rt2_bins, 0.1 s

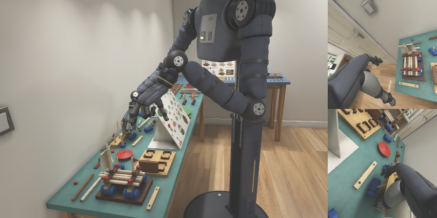R 451 -347 53, 12 -8 -99, 54 84 0, 70, tips 15 4 125, 24 90 126, 6 89 125, -10 40 66, -21 39 60. L 466 204 328, 0 0 -100, -100 0 0, 96, tips 15 12 123, 24 -105 124, 6 -106 125, -10 -40 66, -22 -39 60. Base. Camera 637 893 620, -29 -90 -33, -94 33 -7

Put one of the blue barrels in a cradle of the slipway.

0 128 128 124 128 128 128 90 128 128 128 128 128 128 128 127 128 128 128 128 128 128 128 128 128 128 128 128 128 0 128 128 128 128 128 128 128 128 128 128 128 128 128 128 128 128 128 128
